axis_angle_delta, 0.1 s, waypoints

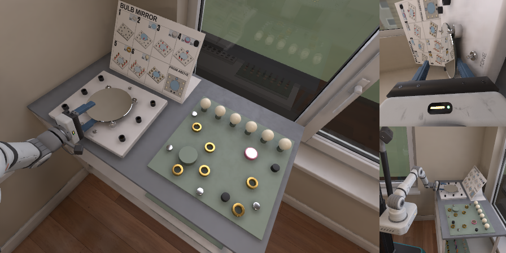R 335 704 74, 91 37 -19, -18 -6 -98, 69. Base. Camera 289 159 671, 41 39 -82, 77 -64 8

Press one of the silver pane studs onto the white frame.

position: -3.2 -1.3 0.8; rotation: -0.48 0.02 -0.88 0.6
